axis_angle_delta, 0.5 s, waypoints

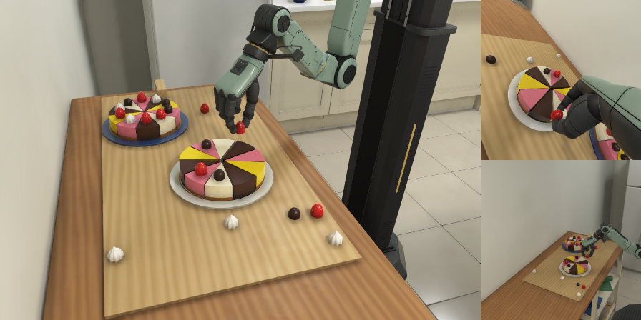R 494 207 101, 0 -1 -100, 90 43 -1, 10, tips 19 36 149, 21 77 150, 8 53 83, -14 50 74. Base. Camera 753 1066 579, -25 -80 -55, -96 29 1

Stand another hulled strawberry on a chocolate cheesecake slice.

position: 1.1 3.7 -2.5; rotation: 0.86 -0.50 0.08 0.6; gripper: 0.0; thumb: 0.0 0.5 -0.1; index: 0.0 -0.5 -0.1; middle: 0.0 0.0 0.0; ring: 0.0 0.0 0.0
